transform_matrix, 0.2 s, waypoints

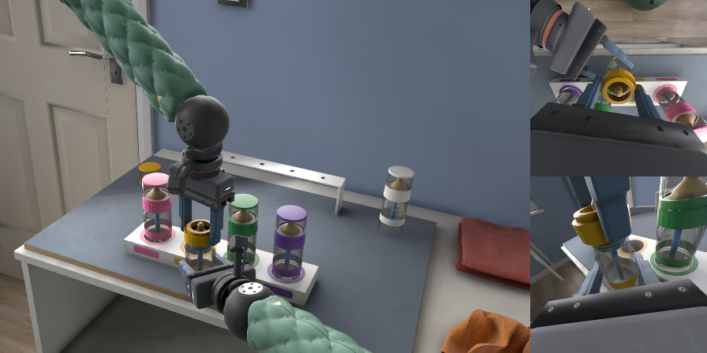R 573 -1 74, 27 94 -22, 96 -27 -1, 55. L 571 -2 148, -1 0 -100, -18 98 1, 57. Base. Camera 64 -633 675, 65 61 -45, 71 -70 6
right matrix: 0.066 0.962 0.265 0.573 0.209 -0.273 0.939 -0.001 0.976 -0.006 -0.219 0.074; gripper: 0.055
left matrix: -0.983 -0.182 -0.006 0.571 -0.182 0.983 0.005 -0.002 0.005 0.006 -1.000 0.148; gripper: 0.057
base: 0.000 0.000 0.000

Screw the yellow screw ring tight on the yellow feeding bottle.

right matrix: 0.064 0.962 0.266 0.573 0.206 -0.274 0.940 0.000 0.977 -0.005 -0.215 0.074; gripper: 0.051
left matrix: -0.984 -0.179 -0.001 0.571 -0.179 0.984 0.003 -0.002 0.001 0.003 -1.000 0.141; gripper: 0.052
base: 0.000 0.000 -0.001
